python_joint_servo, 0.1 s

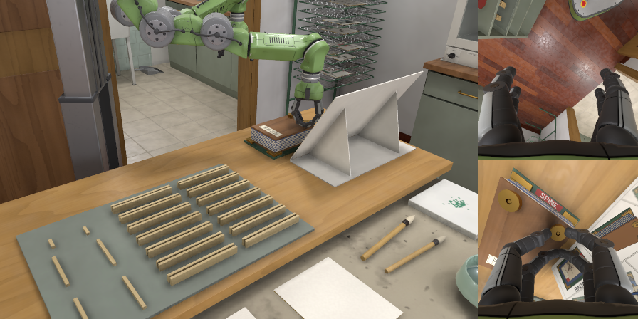R joints -2 35 39 13 33 -105 54, 653 -173 80, 0 0 -100, 95 -32 0, 17, tips 18 -16 145, 18 17 145, -18 5 141, -18 -5 141. L joints 24 -26 88 50 60 -148 17, 438 355 168, 0 -1 -100, -94 33 0, 126, tips 19 74 147, 18 -74 147, -18 -74 147, -18 74 147. Torso joints 799. Base. Camera 352 -1447 651, 5 87 -49, 100 -5 2
right.servo_j([-0.042, 0.612, 0.685, 0.218, 0.575, -1.830, 0.942])
right.gripper.move(0.017)
right.move_thumb(0.018, -0.016, 0.145)
right.move_index(0.018, 0.017, 0.145)
right.move_middle(-0.018, 0.005, 0.141)
right.move_ring(-0.018, -0.005, 0.141)
left.servo_j([0.417, -0.445, 1.531, 0.880, 1.056, -2.584, 0.294])
left.gripper.move(0.126)
left.move_thumb(0.019, 0.074, 0.147)
left.move_index(0.018, -0.074, 0.147)
left.move_middle(-0.018, -0.074, 0.147)
left.move_ring(-0.018, 0.074, 0.147)
torso.move(0.799)
base.move(0.000, 0.000, 0.000)

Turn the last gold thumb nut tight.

right.servo_j([-0.043, 0.605, 0.708, 0.194, 0.571, -1.822, 1.079])
right.gripper.move(0.002)
right.move_thumb(0.019, 0.014, 0.129)
right.move_index(0.018, -0.023, 0.120)
right.move_middle(-0.018, -0.022, 0.122)
right.move_ring(-0.018, 0.022, 0.122)
left.move_middle(-0.018, -0.073, 0.147)
left.move_ring(-0.018, 0.074, 0.146)
